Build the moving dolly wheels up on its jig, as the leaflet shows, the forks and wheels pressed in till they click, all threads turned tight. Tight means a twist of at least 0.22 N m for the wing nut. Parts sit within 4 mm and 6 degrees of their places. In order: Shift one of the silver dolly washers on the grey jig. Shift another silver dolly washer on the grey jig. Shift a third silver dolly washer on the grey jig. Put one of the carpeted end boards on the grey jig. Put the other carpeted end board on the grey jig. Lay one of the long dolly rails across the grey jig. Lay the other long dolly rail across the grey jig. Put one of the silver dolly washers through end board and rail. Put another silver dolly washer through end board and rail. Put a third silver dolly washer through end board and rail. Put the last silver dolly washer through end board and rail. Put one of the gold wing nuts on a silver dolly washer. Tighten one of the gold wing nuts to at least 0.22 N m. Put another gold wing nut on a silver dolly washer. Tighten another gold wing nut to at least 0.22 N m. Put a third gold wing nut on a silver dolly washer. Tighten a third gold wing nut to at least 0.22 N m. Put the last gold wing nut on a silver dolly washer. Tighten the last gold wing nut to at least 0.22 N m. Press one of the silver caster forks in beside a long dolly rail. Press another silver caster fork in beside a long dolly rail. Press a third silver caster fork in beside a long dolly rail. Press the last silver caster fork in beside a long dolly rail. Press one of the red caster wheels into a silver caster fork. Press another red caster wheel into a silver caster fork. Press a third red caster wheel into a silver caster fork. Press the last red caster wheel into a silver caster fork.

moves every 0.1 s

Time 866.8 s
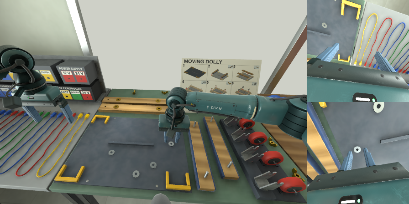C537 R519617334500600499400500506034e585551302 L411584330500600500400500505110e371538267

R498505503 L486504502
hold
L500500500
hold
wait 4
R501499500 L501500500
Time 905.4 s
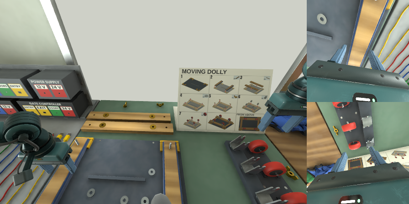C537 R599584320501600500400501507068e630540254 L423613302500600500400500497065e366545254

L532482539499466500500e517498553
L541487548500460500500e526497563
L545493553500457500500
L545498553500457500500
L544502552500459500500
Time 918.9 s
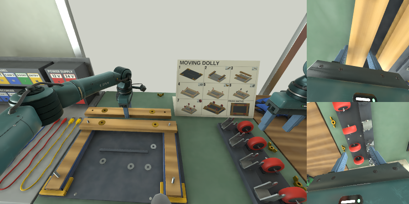C537 R599583320501600499400501507068e630539253 L466615375500600500496500400056e427551311

hold
hold
L500486495
L500473488
L500464476
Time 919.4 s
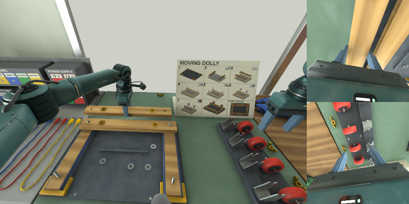C537 R599583320501600499400501507068e630539253 L466611374500600500496500400056e424548311

L500465463
L500470453
L500477448
L501484444499501500500
L501489443
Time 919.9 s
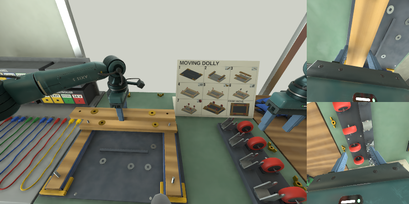C537 R599583320501600499400501507068e630539254 L466596349500600501495501400056e406542304

L500494442
L500498442
L501501442
L501504441e484499488
L501508442
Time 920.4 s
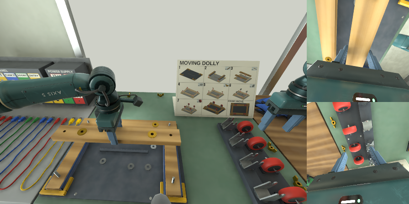C537 R599583320501600499400501507068e630540254 L467595322500600500495500400056e395542297

L501512443
L501516449
L501518458
L501515472
L500510485
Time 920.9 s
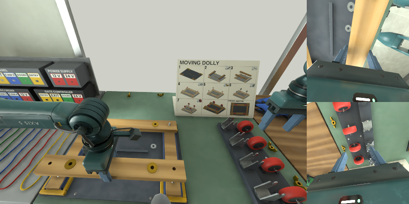C537 R599583320501600500400501507068e630539254 L467602295500600500495500400056e391545295

L500505494
hold
hold
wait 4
L501499501
hold
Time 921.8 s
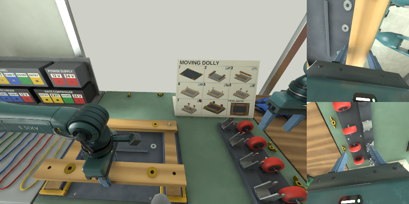C537 R599583320501600500400501507068e630539254 L467604294500600499495499400056e391546295

hold
hold
L500500500
L501503500
L501505500
L500505500
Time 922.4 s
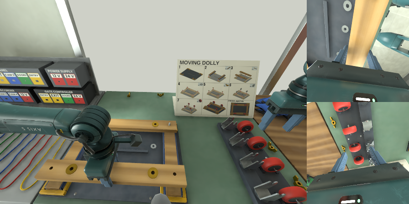C537 R599583320501600500400501507068e630539254 L467606294500600499495499400056e392547295

L500504500501500501500
L500505500
L500505500
L500505500
L499505500
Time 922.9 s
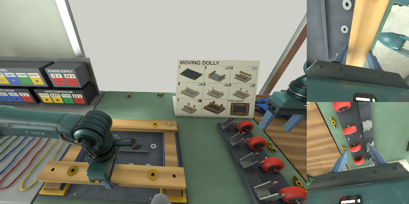C537 R599583320501600500400501507068e630539254 L467609294500600500495500400056e392549295

L500505500
L500505500
L500505500
L500505500
L500505500
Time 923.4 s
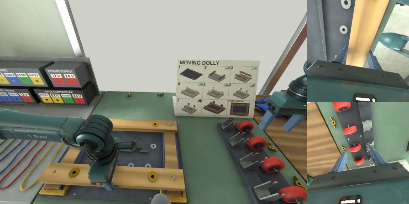C537 R599583320501600500400501507068e630539254 L467612294500600500495500400056e392550295

L500505500
L500505500
L500504500
L500503500
L500499500500500500500
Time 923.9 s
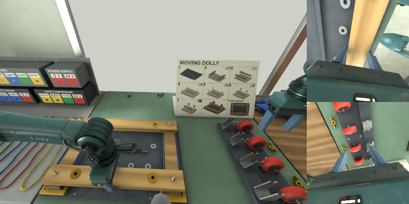C537 R599583320501600500400501507068e630539254 L467614294501600499495499400056e392552295

hold
hold
L500499500
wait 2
L500499500500500500511
L500500500500500501500
hold
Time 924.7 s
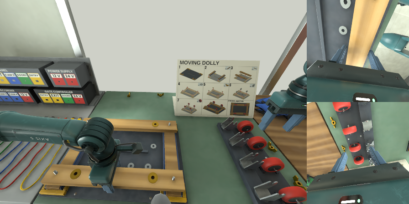C537 R599583320501600500400501507068e630539254 L467614294500600500495500400067e392552295

hold
hold
L500493500
L500482500
L500468500500496500500
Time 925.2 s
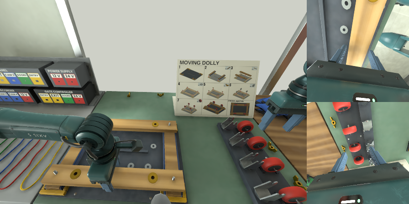C537 R599583320501600500400501507068e630539254 L467609294500600500495500400067e392550295

L500457500500490499468
L503450500500482500500
L508447501499475500500e510470507
L516450505499470500500e516468511
L521455510499467500500
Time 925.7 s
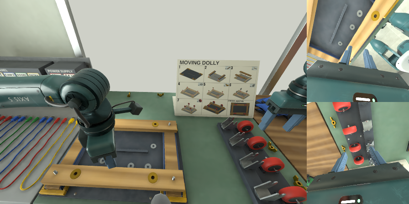C537 R599583320501600499400501507068e630539254 L471583296500600499535500406035e395536298

L523473514499468500500
L522494518500471500500
L517518520500471500500
L511538520500470500500
L505551517500470500500
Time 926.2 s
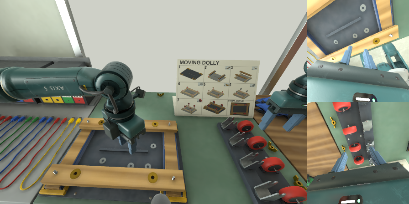C537 R599582320501600500400501507068e630539254 L480586304500600499575499434035e405535303

L500556512500471500500
L496555507500476500500
L494553504500481500500
L494544501501488500500
L495531499
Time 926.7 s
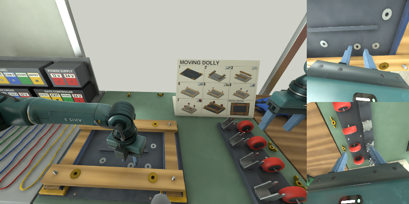C537 R599582320501600500400501507068e630539254 L478613308500600498595499468035e404549303

L497517499e500504499
L499507500500500500500
hold
hold
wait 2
L500501500
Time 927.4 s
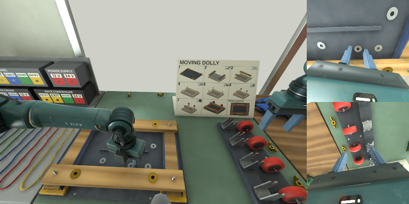C537 R599583320501600500400501507068e630539254 L478618308500600499595499469035e404550303

L500505499
L500508499501500500500
L500508499
L500506500
hold
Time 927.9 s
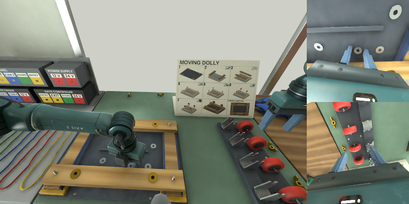C537 R599583320501600500400501507068e630539254 L478621307500600500595500469035e404552303

L500501500
L500500500500500500466
hold
hold
hold
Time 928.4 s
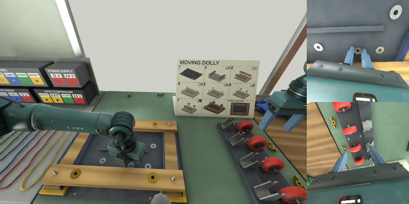C537 R599583320501600500400501507068e630539254 L478621307500600499595500469022e404552303

hold
L500495500
L500491499
L500488500
L500488500
L500492500
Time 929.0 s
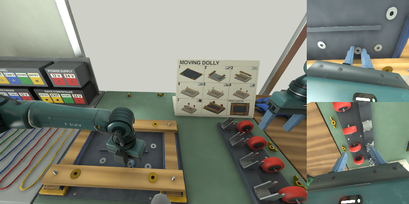C537 R599583320501600500400501507068e630539254 L478617307500600500595500469022e403550303

hold
hold
hold
L493490506
L484481513
L470475524
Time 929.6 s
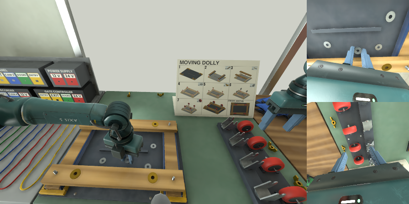C537 R599583320501600500400501507068e630539254 L475612310500600500595500469022e400547301

L458475532
L451477538
L448481540
L447485541
L446489541
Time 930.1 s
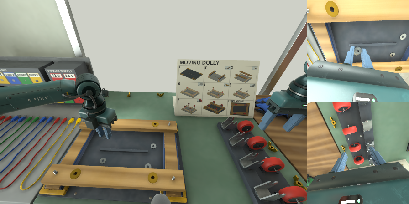C537 R599583320501600500400501507068e630539254 L450601329500600499595500469022e386542290

L446493542e490495489
L447498541500500501500e494496493
L453505537
L462511529
L477511518
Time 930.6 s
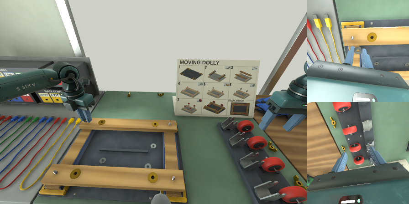C537 R599582320501600500400501507068e630539254 L427601348500600499595500470022e384542287

L488510510
hold
L499502501
hold
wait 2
L501501501
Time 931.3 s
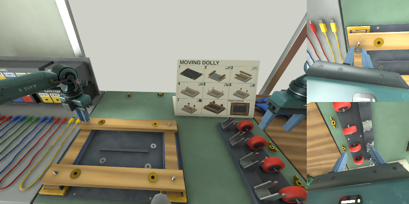C537 R599582320501600500400501507068e630539254 L422604352499600500595501469022e384543288

L502502503
L502503504
L502504505
L502504505
L501504505500500499500
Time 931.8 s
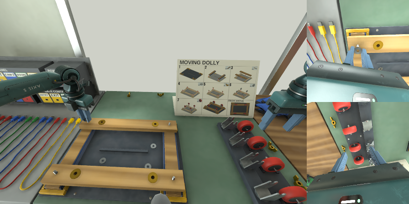C537 R599582320501600500400501507068e630539254 L423606354499600499595501469022e386544289

L501504504
L501504502
L501505501
L500506500
L500500500
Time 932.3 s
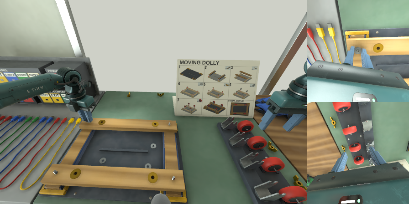C537 R599582320501600500400501507068e630539254 L423608355500600500595500469022e386545290

hold
hold
hold
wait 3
L500501500
L500501501500500501500
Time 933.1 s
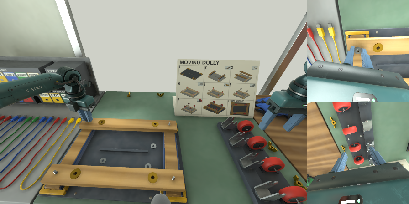C537 R599582320501600500400501507068e630539254 L423607355500600500595500469022e386544290

L500501501
L499501501
L498500500
hold
L499500499
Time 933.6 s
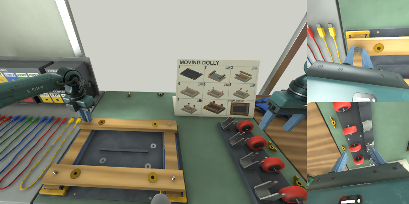C537 R599582320501600500400501507068e630539254 L423607355499600499595500469022e386544290

L499500498
hold
L500500498
L501500498
L502500498
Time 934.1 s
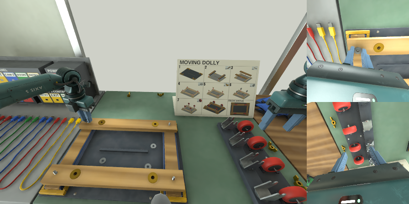C537 R599582320501600500400501507068e630539254 L423607354499600500595501469022e386544289

L502500499
L503500500
hold
L502500501
L501501502
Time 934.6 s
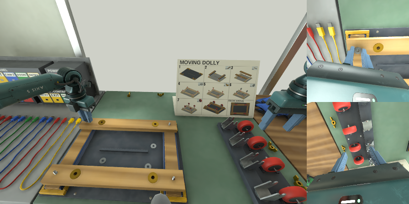C537 R599582320501600500400501507068e630539254 L423607354499600499595501469022e386544290

L500500502
L499500502
hold
L499500501
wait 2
L499501501
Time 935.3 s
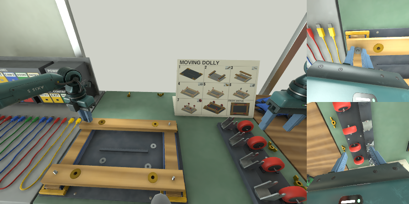C537 R599582320501600500400501507068e630539254 L423608355499600499595500469022e387544290

L499503501
L500506500
L500507500501500500500
L500506500
hold
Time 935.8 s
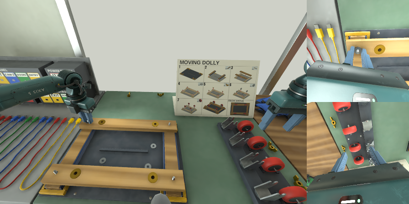C537 R599582320501600500400501507068e630539254 L423610355499600500595501469022e386545290

hold
hold
L500500500500500500512
hold
hold
hold
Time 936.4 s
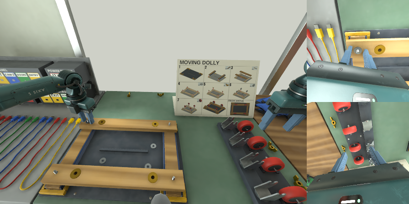C537 R599582320501600500400501507068e630539254 L423610355499600500595501469034e386545290

L501496499
L502489497
L507484489
L515486477
L522492465
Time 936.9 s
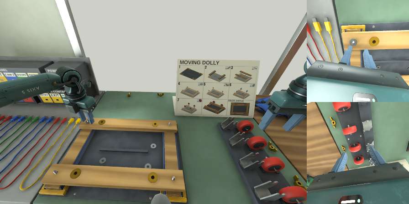C537 R599582320501600500400501507068e630539254 L427605348499600501595501469034e384544288

L526499459
L528505457
L529510457
L528514457
L527517457e500505499
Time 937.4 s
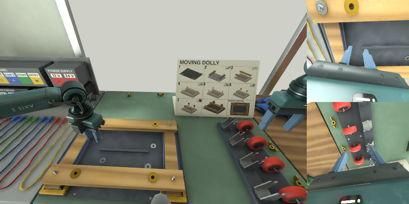C537 R599582320501600499400501507068e630539254 L442609325500600500595500469034e380545283

L525519461e501505501
L521520469e504507504
L516518477e503506504
L509513486e503505503
L504507494
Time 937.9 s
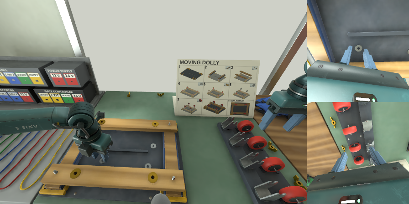C537 R599582320501600499400501507068e630539254 L450617312500600500595500469034e382548285

L501504498
hold
hold
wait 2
L500504501
L500509501
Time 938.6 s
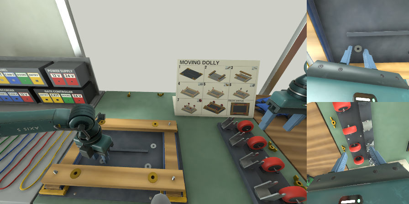C537 R599582320501600500400501507068e630539254 L450618312500600500595500469034e382548285

L501509500
L501506500
L500503500
hold
hold
L500500500500500500466
